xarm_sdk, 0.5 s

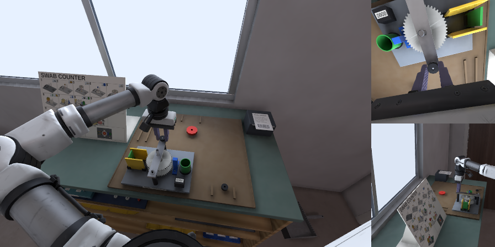R 677 -87 119, 0 0 -100, 49 87 0, 24. Base. Head -20 43. Camera 248 -28 595, 68 -25 -69, -34 -94 0
arm.set_servo_cartesian([677.0, -86.7, 119.0, 180.0, -0.1, 150.5])
arm.set_gripper_position(184)
base.move(0.0, 0.0, 0.0)
head.move(-20.0, 43.4)

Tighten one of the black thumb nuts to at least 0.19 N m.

arm.set_servo_cartesian([676.9, -86.9, 119.2, 180.0, -0.1, 89.1])
arm.set_gripper_position(127)
base.move(-0.1, -0.1, 0.0)
head.move(-20.2, 43.4)
